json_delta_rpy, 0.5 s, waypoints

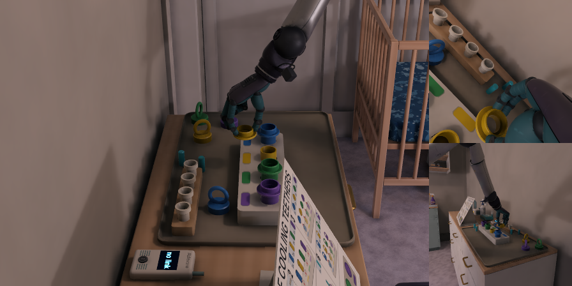R 618 -16 114, 1 -1 -100, 99 17 0, 35, tips 15 20 125, 24 70 126, 6 70 125, -10 42 57, -22 41 52. Base. Camera 665 1368 839, 2 -87 -48, -100 0 -4

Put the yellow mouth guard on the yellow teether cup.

{"arm": {"position": {"x": -55.7, "y": 36.0, "z": 4.4}, "rotation": {"roll": 0.1, "pitch": 0.3, "yaw": 0.1}, "grip": 0.21, "thumb": {"thumb_x": 2.8, "thumb_y": 22.7, "thumb_z": -5.2}, "index": {"index_x": -1.7, "index_y": -10.7, "index_z": -2.4}, "middle": {"middle_x": -0.1, "middle_y": -8.9, "middle_z": -2.8}, "ring": {"ring_x": -1.0, "ring_y": 0.8, "ring_z": -0.4}, "little": {"little_x": 0.3, "little_y": 0.0, "little_z": -0.2}}, "base": {"forward": -0.1, "left": 0.1, "turn_left": 0.0}}
